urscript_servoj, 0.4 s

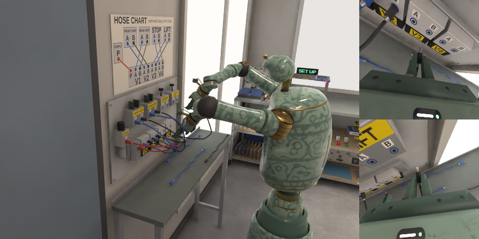R joints 129 9 -109 90 -128 93 -113, 593 -28 298, 61 -14 -78, -23 -97 0, 12. L joints 119 33 -118 111 -145 74 -91, 594 145 185, 66 1 -75, 25 -95 20, 12. Torso joints 282. Base. Camera -4 1480 773, 38 -87 -32, -91 -41 3
servoj([2.2560, 0.1597, -1.8993, 1.5713, -2.2267, 1.6267, -1.9793]) # right
rq_move(227) # right
servoj([2.0856, 0.5748, -2.0598, 1.9329, -2.5394, 1.2963, -1.5878]) # left
rq_move(226) # left
set_torso([0.282])
set_base([0.000, 0.000, 0.0000])

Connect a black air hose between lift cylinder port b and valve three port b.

servoj([2.2630, 0.1729, -1.8370, 1.4953, -2.1611, 1.5174, -2.1905]) # right
rq_move(255) # right
servoj([2.0659, 0.7004, -2.0145, 1.8911, -2.3862, 1.0234, -1.8336]) # left
rq_move(255) # left
